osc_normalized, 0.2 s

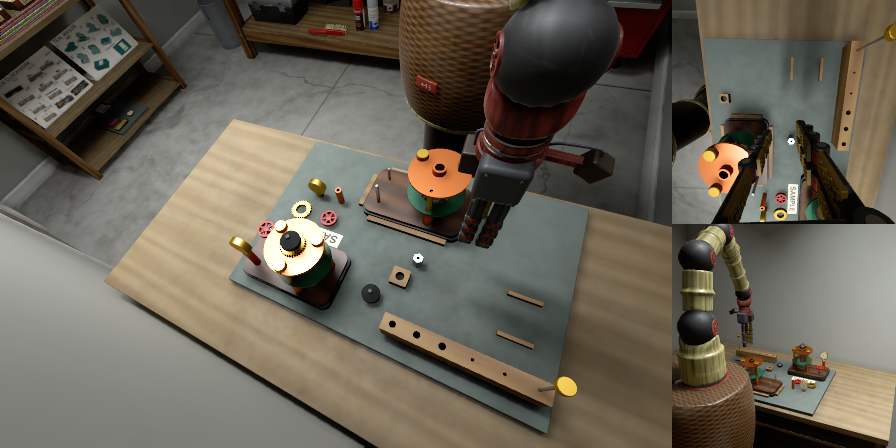R 486 332 208, 0 -1 -100, 91 41 -1, 38. Base. Camera 753 421 668, -22 -47 -85, -72 67 -19

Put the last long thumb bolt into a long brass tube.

[0.056, 0.119, -0.001, 0.007, 0.007, 0.221, 0.42, 0.000, 0.000, 0.000]
